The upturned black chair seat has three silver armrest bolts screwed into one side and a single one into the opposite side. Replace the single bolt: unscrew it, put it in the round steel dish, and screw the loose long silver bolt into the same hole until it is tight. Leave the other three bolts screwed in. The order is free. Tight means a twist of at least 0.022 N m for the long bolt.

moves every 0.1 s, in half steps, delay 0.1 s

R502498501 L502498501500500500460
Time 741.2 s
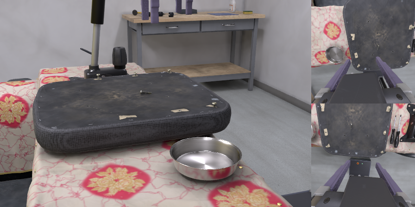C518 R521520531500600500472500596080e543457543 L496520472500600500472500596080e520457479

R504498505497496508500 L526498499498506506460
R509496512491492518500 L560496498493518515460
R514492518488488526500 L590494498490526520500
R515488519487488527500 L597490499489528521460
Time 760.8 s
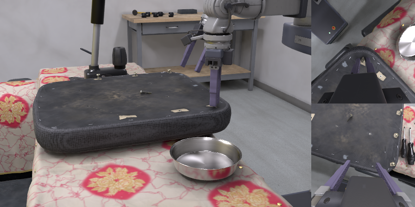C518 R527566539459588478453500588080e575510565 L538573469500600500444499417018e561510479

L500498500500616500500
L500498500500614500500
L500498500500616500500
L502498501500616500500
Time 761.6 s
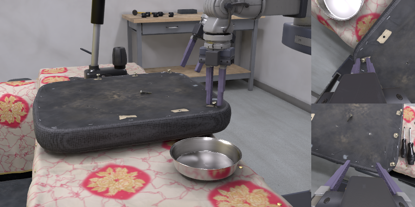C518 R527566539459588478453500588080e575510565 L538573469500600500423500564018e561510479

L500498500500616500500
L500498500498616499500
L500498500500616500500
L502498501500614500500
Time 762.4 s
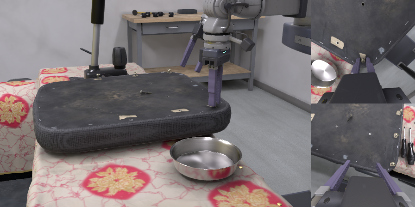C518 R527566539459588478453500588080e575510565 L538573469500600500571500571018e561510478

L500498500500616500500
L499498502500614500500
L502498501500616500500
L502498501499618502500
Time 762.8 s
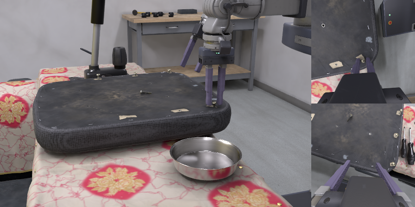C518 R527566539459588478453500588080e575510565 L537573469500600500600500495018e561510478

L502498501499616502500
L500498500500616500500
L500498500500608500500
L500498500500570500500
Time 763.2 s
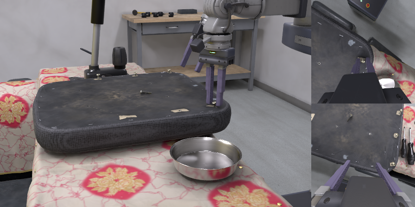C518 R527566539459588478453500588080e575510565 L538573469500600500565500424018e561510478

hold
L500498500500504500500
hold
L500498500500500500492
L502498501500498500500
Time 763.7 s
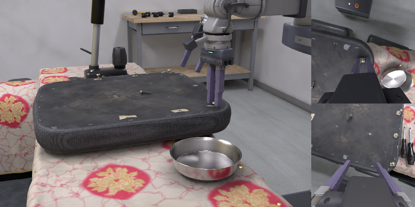C518 R527566539459588478453500588080e575510565 L537573469500600500555500417018e561510478

L502498501500488500500
L502498501500450500500
L502498501500410500500
L502498501500390500497
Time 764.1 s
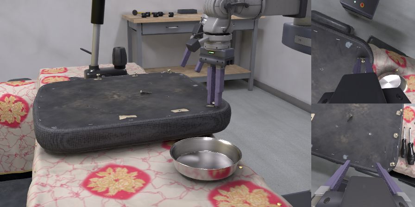C518 R527566539459588478453500588080e575510565 L538573469500600500580500440013e561510479

L500498500500384500497
L500498500500384500497
L500498500500384500500
L500498500500384500500
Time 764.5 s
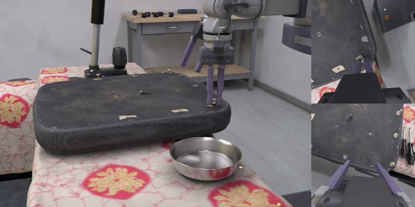C518 R527566539459588478453500588080e575510565 L537573469500600500598500518012e561510479

L500498500500384500500
L500498500500384500500
L502498501500384500500
L502498501500382500500
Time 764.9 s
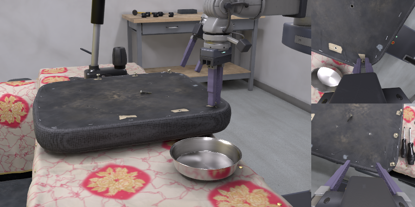C518 R527565539459588478453500588080e575510565 L537573469500600500553501585012e561510479

L502498501500382500500
L502498501501386498500
L502498501503384500500
L502498501502384501500
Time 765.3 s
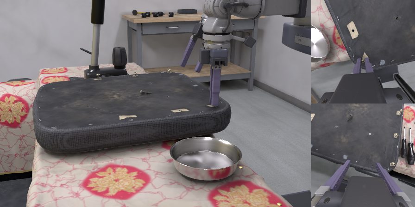C518 R527565539459588478453500588080e575510565 L537573469500600500473500596012e561510478

L502498501500384500500
L502498501500384500500
L502498501501382498500
L502498501500384500500
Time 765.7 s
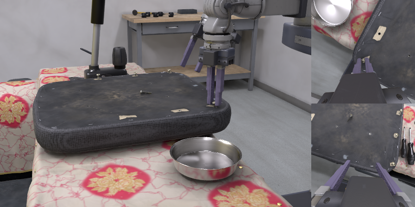C518 R527565539459588478453500588080e575510565 L537573469500600500410500544012e561510478

L500498503500386500500
L500498503500384500500
L500498503502382501500
L500498503502384501500
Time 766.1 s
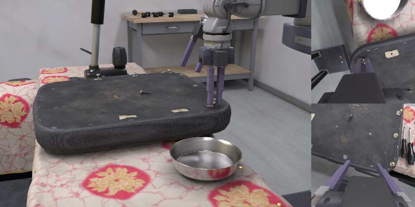C518 R527565539459588478453500588080e575510565 L538573469500600499407500463012e561510479

L500498503502384501500
L500498503500384500500
L499498502500382500500
L499498502500382500500
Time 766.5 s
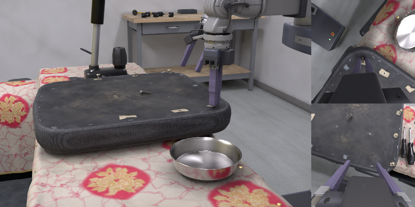C518 R527565539459588478453500588080e575510565 L538573469500600499465499406012e561510479

L499498502502390501500
L499498502502430501500
hold
L499498502500496500500
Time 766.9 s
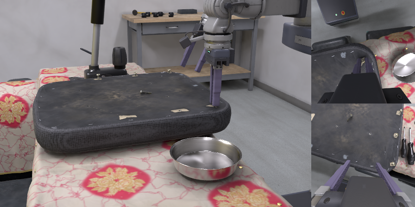C518 R527565539459588478453500588080e575510565 L538573469500600500516500401012e561510478

hold
hold
L500498500500500500500
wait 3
L500498500500504500506
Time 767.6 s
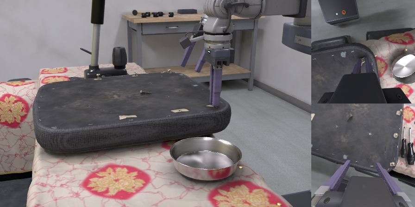C518 R527565539459588478453500588080e575510565 L538573469500600500517500401012e561510478

L499498502500514500500
L499498502500552500500
L499498502500592500500
L499498502500614500500
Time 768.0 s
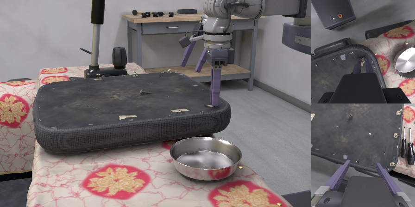C518 R527566539459588478453500588080e575510565 L538573469500600500483500401018e561510479

L500498500500618500500
L500498500500616500500
L500498500500616500500
L502498501500616500500
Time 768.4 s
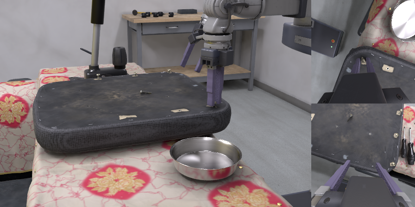C518 R527566539459588478453500588080e575510565 L537573469500600500415500447018e561510479

L502498501500616500500
L500498500500616500500
L500498500500616500500
L500498500500616500500
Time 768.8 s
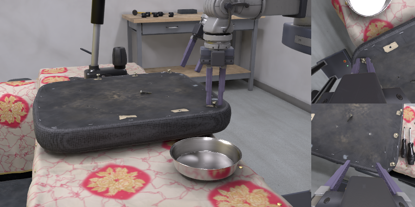C518 R527566539459588478453500588080e575510565 L537573469500600500404500527018e561510478

L502498501498614499500
L502498501498616499500
L502498501500616500500
L500498500500616500500
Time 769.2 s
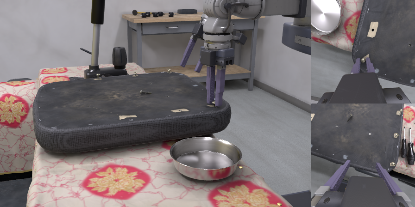C518 R527566539459588478453500588080e575510565 L538573469500600500455500589018e561510479

L500498500500616500500
L499498502500616500500
L500498500500616500500
L500498500500618500500
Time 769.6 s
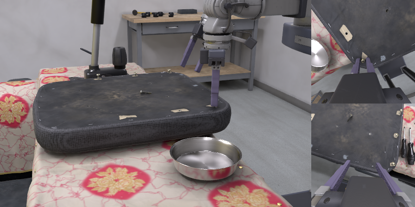C518 R527566539459588478453500588080e575510565 L537573469500600500535500594018e561510478

L500498500500618500500
L502498501500618500500
L502498501499616502500
L500498500499614502500
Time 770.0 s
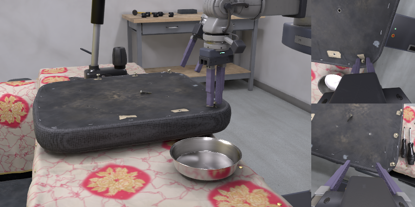C518 R527566539459588478453500588080e575510565 L538573469500600500593500537018e561510478

L500498500500616500500
L500498500498618499500
L502498501500616500500
L502498501500616500500
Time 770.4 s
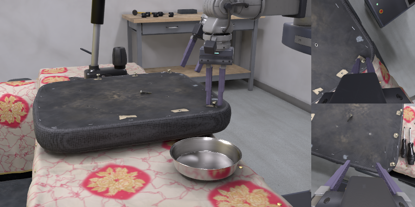C518 R527566539459588478453500588080e575510565 L538573469500600500589500455018e561510479

L500498500500608500500
L499498502500570500500
hold
hold
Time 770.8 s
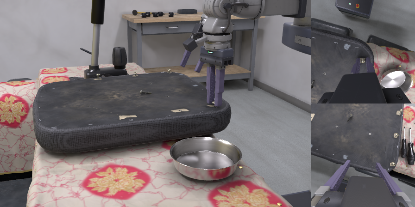C518 R527566539459588478453500588080e575510565 L537573469500600500555500417018e561510479

hold
L500498500500498500492
L500498500500488500500
L501498498500450500500
L503498500500410500500
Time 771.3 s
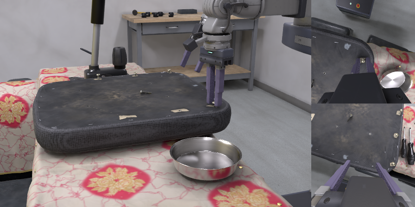C518 R527566539459588478453500588080e575510565 L537573469500600500567500426012e561510478

L502498501500388500500
L502498501500386500500
L502498501500386500497
L500498503500384500500
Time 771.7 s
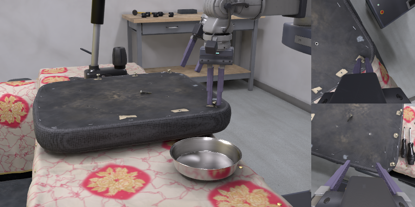C518 R527566539459588478453500588080e575510565 L538573469500600500600500497012e561510478

L500498503500384500500
L500498503500384500500
L502498501500384500500
L502498501500384500500
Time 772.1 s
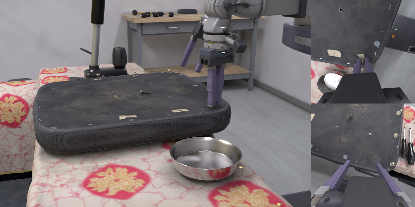C518 R527565539459588478453500588080e575510565 L538573469500600500569501572012e561510479

L500498500500384500500
L499498502501384498500
L499498502501384498500
L499498502500382500500
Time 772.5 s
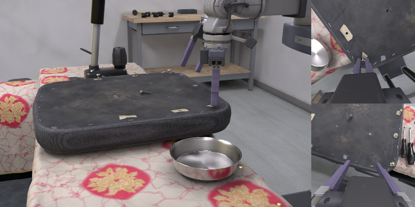C518 R527565539459588478453500588080e575510565 L538573469500600500493500600012e561510478

L500498500500384500500
L500498500502384501500
L500498500500384500500
L500498500500382500500
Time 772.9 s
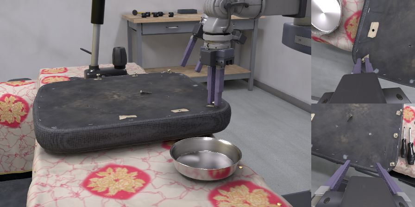C518 R527565539459588478453500588080e575510565 L538573469500600500421500562012e561510478

L500498500500384500500
L500498500500384500500
L500498500500384500500
L500498500500384500500
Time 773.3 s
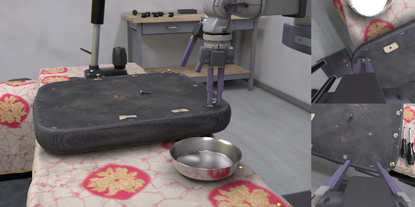C518 R527565539459588478453500588080e575510565 L538573469500600500401500483012e561510478

L500498500500384500500
L500498500500384500500
L502498501500384500500
L502498501500384500500
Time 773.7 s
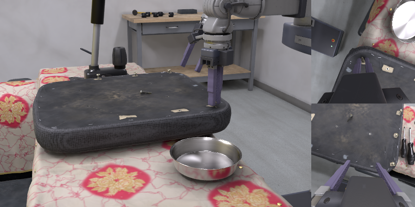C518 R527565539459588478453500588080e575510565 L537573469500600500446500416012e561510478

L502498501500384500500
L502498501500390500500
L502498501500430500500
hold
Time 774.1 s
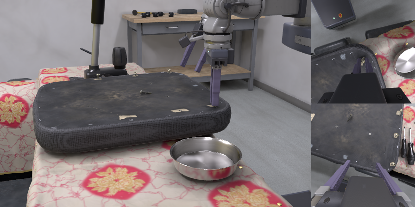C518 R527565539459588478453500588080e575510565 L537573469500600500514500401012e561510478

hold
hold
L500498500500500500500
hold
hold
hold
L500498500500500500500
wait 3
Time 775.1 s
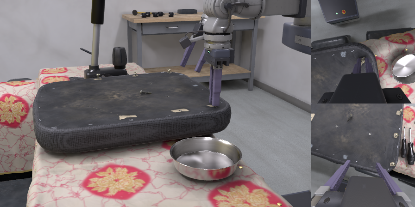C518 R527565539459588478453500588080e575510565 L537573469500600500517500402012e561510478

L500498500500504500506
L502498501500514500500
L502498501500552500500
L502498501500592500500
L502498501500614500500
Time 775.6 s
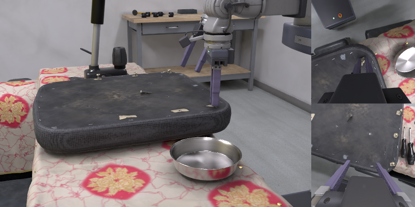C518 R527566539459588478453500588080e575510565 L538573469499600500484500401018e561510478

L500498500498618499500
L500498500498618499500
L499498502500616500500
L502498501500616500500
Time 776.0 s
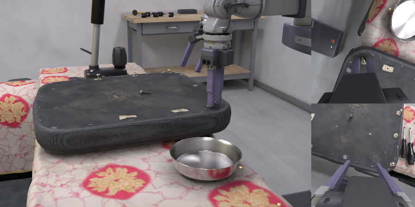C518 R527566539459588478453500588080e575510565 L537573469500600500416500446018e561510479

L502498501500616500500
L500498500500616500500
L500498500500616500500
L500498500498616499500
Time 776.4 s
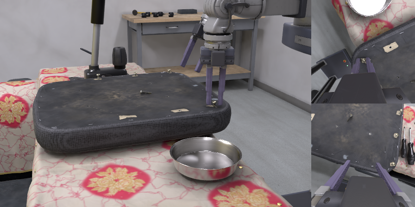C518 R527566539459588478453500588080e575510565 L538573469499600500404499526018e561510478

L502498501498616499500
L500498500500616500500
L500498500500616500500
L500498500500616500500
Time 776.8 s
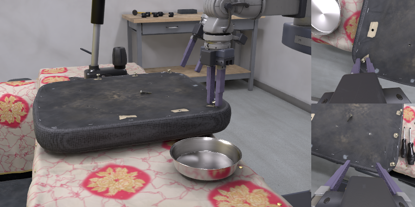C518 R527566539459588478453500588080e575510565 L538573469500600500454500589018e561510478

L500498503500616500500
L502498501500616500500
L500498500498616499500
L500498500498618499500
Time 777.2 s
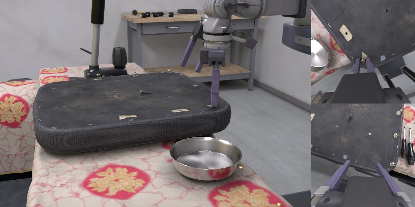C518 R527566539459588478453500588080e575510565 L538573469500600500536500593018e561510478

L500498500500616500500
L502498501500616500500
L500498500500616500500
L500498500500616500500
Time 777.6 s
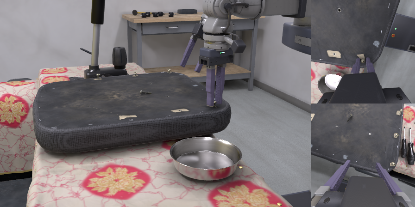C518 R527566539459588478453500588080e575510565 L538573469500600500593500536018e561510479

L500498500500616500500
L502498501500616500500
L502498501500616500500
L500498500500616500500
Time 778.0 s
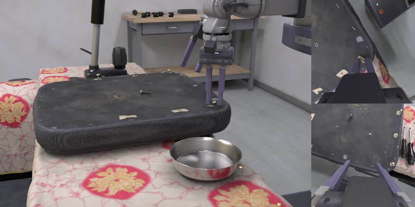C518 R527566539459588478453500588080e575510565 L538573469500600500590500456018e561510479

L500498500500608500500
L500498500500568500500
L502498501500528500500
hold
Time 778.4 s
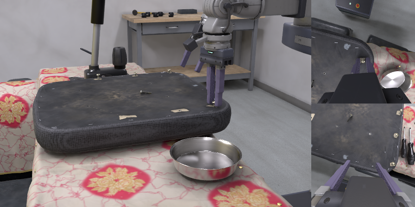C518 R527566539459588478453500588080e575510565 L538573469500600500556500417018e561510479

hold
L500498500502498501492
L500498500500488500500
L500498500500450500500
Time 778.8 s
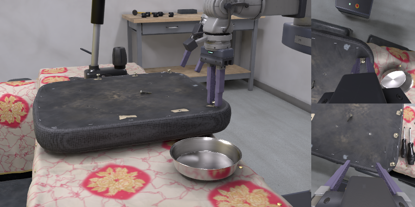C518 R527566539459588478453500588080e575510565 L538573469500600500558500419013e561510478

L500498500500410500500
L500498500500388500500
L500498500500384500497
L500498500500386500500
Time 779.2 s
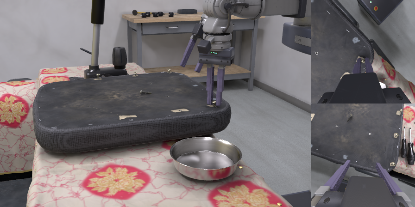C518 R527566539459588478453500588080e575510565 L538573469500600500597500477012e561510478

L500498500500384500500
L500498500500382500500
L500498500500382500500
L502498501500384500500
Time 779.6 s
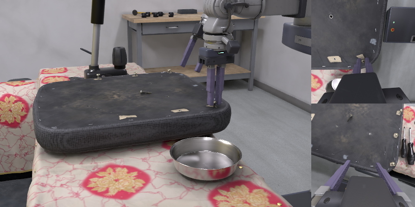C518 R527565539459588478453500588080e575510565 L537573469500600500582500557012e561510478

L502498501500384500500
L502498501500384500500
L502498501500384500500
L502498501501382498500
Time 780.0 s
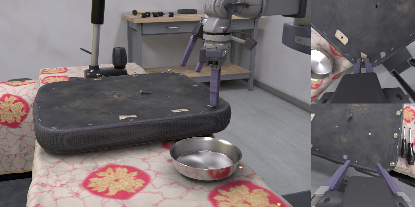C518 R527565539459588478453500588080e575510565 L537573469499600500514500599012e561510479

L502498501501384498500
L502498501500384500500
L502498501500384500500
L502498501500384500500
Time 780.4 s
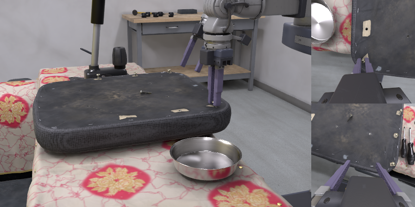C518 R527565539459588478453500588080e575510565 L537573469500600499435500576012e561510479

L502498501501386498500
L502498501500384500500
L502498501502384501500
L502498501502384501500
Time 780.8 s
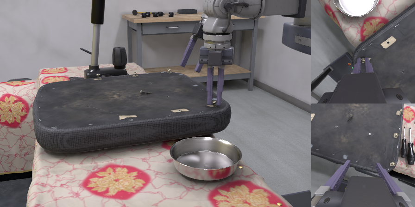C518 R527565539459588478453500588080e575510565 L538573469500600499400500504012e561510479

L502498501500384500500
L502498501501382498500
L500498503500384500500
L500498503500386500500
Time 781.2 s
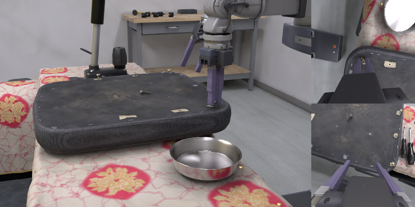C518 R527565539459588478453500588080e575510565 L538573469500600500430500429012e561510479

L502498501500386500500
L500498500502384501500
L500498500502392501500
L500498500500430500500
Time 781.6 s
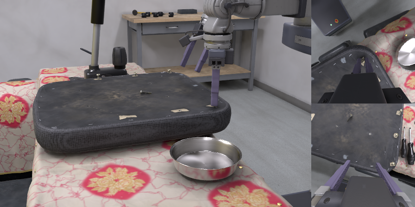C518 R527565539459588478453500588080e575510565 L538573469500600500504500400012e561510478

L502498501500472500500
hold
hold
L500498500500500500500
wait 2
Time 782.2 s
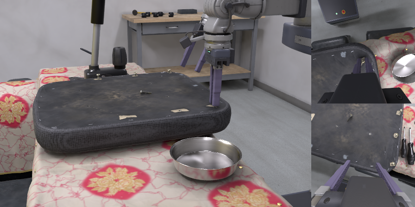C518 R527565539459588478453500588080e575510565 L538573469499600500517500401012e561510478

hold
L500498500500500500500
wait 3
L500498500500502500506
L500498500500506500500
L500498500501516498500
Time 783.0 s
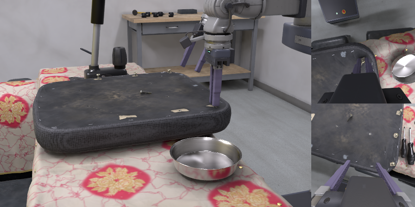C518 R527565539459588478453500588080e575510565 L538573469499600500516500401012e561510478

L502498501500552497500
L500498503500592500500
L500498503500612500500
L500498500500614500500
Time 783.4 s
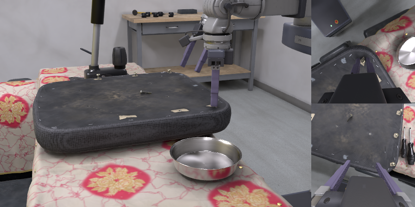C518 R527566539459588478453500588080e575510565 L538573469500600500462500407018e561510478

L500498500500616500500
L500498500500618500500
L500498500500616500500
L500498500500616500500
